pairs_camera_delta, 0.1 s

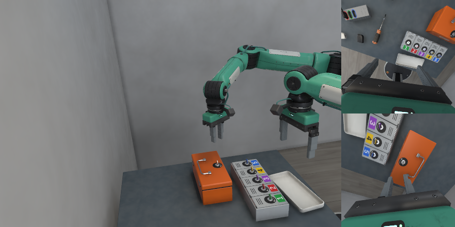R 193 100 1147, 10 92 39, -78 32 -54, 30. L 388 97 853, 11 92 38, -29 -34 90, 110. Camera 763, -11 -92 -38

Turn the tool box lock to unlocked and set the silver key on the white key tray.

R: position x=-2 y=+19 z=-7 rotation rx=+1.0 ry=+8.7 rz=+3.6 | L: position x=+0 y=+0 z=+0
